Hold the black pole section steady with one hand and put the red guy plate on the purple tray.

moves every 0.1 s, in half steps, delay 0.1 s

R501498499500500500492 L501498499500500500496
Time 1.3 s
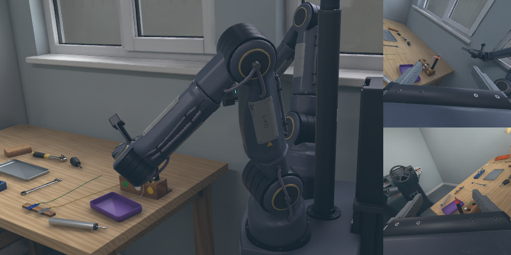C517 R495592631405507471474527592110e586529610 L460588524497507600592461506110e519531462

R499502499 L500500506497500500500
R496510496501502501485 L499504517496500501493
R489522494504504502500 L495510537489500502500
R481532490507506502492 L490516557481500503496
R472544487508506503500 L486520577476502506500
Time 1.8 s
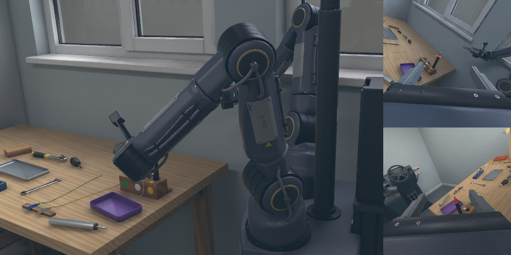C517 R493595630404507473475525593088e585530612 L459590529497513599592462508099e519531462

R467554487510508505492 L484524590473502506496
R464558484510510505500 L483530598470502505500
R464558484510510505492 L486532598470502505497
R463560482511510503500 L490532600470502508500
R464558484511510503493 L492532599473502508496
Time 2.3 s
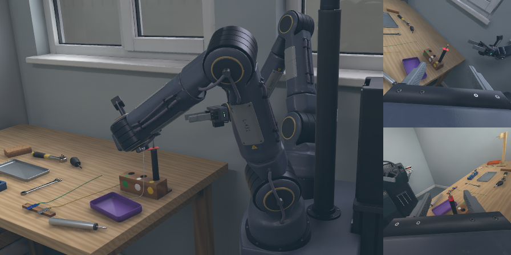C517 R484609627402505481482517597071e577536626 L455597553498537593594469514092e512532463

R466558482510508505500 L494534599473504508500
R467556484510508505492 L497536596473504508496
R464558484512510505500 L500536599471502510500
R464556484512510505500 L503532596471500510496
R467554484510508505500 L504530595470500508500
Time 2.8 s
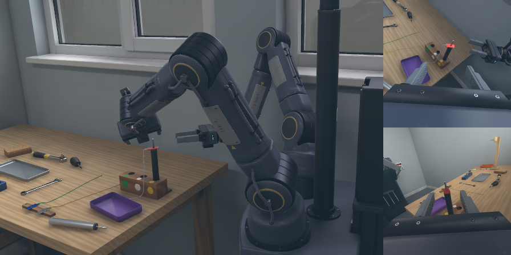C517 R474625623401502489489506599056e562550642 L453607579497558581597480517080e497535474

R471548486508508503500 L503528596467498508496
R479536489507506502500 L505524592466496507500
R486524491504504502500 L505518587464496505497
R495512494 L503512578463494504500
L501508574464492502500
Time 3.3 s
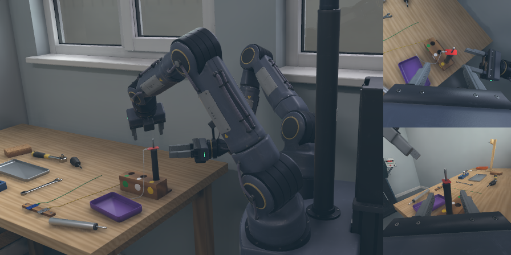C517 R468635620400500495495500600056e549564650 L454613603493580560597491523073e496535504

R501498499 L503502567467492502500
L501500552470492503500
L502498538477494502500
R500498497 L503500524484496501500
L501498510492498500500
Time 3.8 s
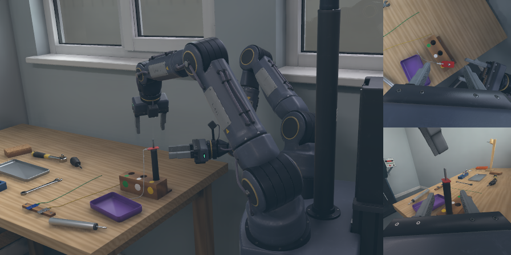C517 R468635620400500495495501600056e548565650 L454614618489592536595500530073e502542530

L503498503
L501498499
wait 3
L502498496
R502496496 L500496494
hold
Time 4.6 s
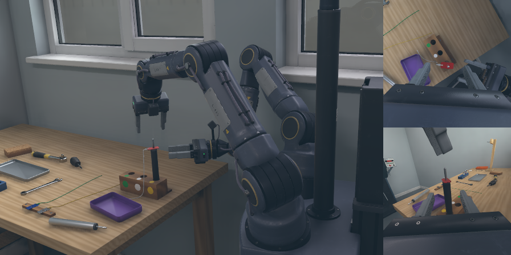C517 R468635620400500495495501600056e548565650 L454614619489593534595500531073e502545534

hold
hold
R495502497501500501497 L501504499
R486508496 L501512499
R472518496 L501524499
